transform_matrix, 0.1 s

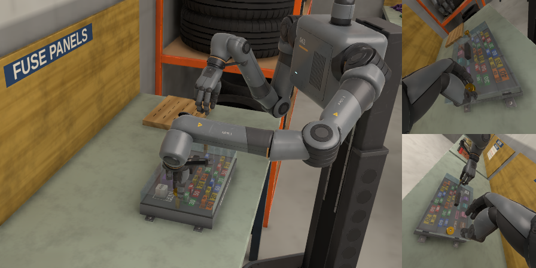R 416 -123 224, 0 0 -100, 74 67 0, 34, tips 17 21 123, 26 72 124, 6 72 124, -13 40 66. L 585 159 104, 0 1 -100, 24 97 1, 24, tips 19 -27 123, 25 -66 124, 6 -69 125, -14 -43 56. Base. Camera 883 1236 872, -28 -84 -46, -96 28 5
right matrix: -0.672 0.740 0.004 0.416 0.740 0.672 -0.003 -0.123 -0.005 0.001 -1.000 0.224; gripper: 0.034; thumb: 0.017 0.021 0.123; index: 0.026 0.072 0.124; middle: 0.006 0.072 0.124; ring: -0.013 0.040 0.066
left matrix: -0.971 0.238 0.001 0.585 0.238 0.971 0.005 0.159 0.000 0.006 -1.000 0.104; gripper: 0.024; thumb: 0.019 -0.027 0.123; index: 0.025 -0.066 0.124; middle: 0.006 -0.069 0.125; ring: -0.014 -0.043 0.056
base: 0.000 0.000 0.000

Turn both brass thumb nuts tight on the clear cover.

right matrix: -0.672 0.740 0.004 0.416 0.740 0.672 -0.003 -0.123 -0.004 0.001 -1.000 0.224; thumb: 0.017 0.022 0.123; middle: 0.006 0.073 0.124; ring: -0.013 0.041 0.066
left matrix: -0.971 0.238 0.002 0.585 0.238 0.971 0.007 0.159 0.000 0.007 -1.000 0.113; gripper: 0.032; thumb: 0.018 -0.021 0.123; index: 0.026 -0.072 0.124; middle: 0.006 -0.074 0.124; ring: -0.014 -0.042 0.058
